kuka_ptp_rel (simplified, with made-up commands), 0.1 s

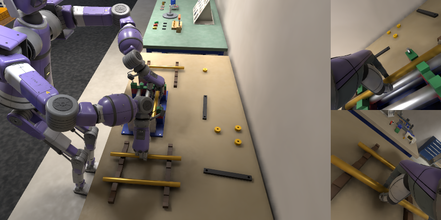R joints 93 37 -89 76 48 -99 132, 553 -305 33, 0 0 -100, 0 -100 0, 6, tips 15 31 124, 16 59 125, 6 46 62, -10 42 56. L joints 114 18 -109 93 49 -68 90, 568 0 110, 0 2 -100, -100 -2 0, 9, tips 15 -29 125, 16 -61 126, 7 -45 63, -10 -43 56. Torso joints 444. Base. Camera 680 -818 784, -6 73 -68, 100 9 0

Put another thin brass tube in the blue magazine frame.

R: PTP_REL {A1 1.37, A2 0.87, A3 0.71, A4 2.27, A5 0.33, A6 -1.86, A7 -0.94}
R: GRIP(0.0)
L: PTP_REL {A1 0.66, A2 0.15, A3 0.61, A4 0.48, A5 0.73, A6 -0.95, A7 -0.03}
L: GRIP(10.8)
L: SET_thumb({thumb_x -0.1, thumb_y 1.7, thumb_z 0.0})
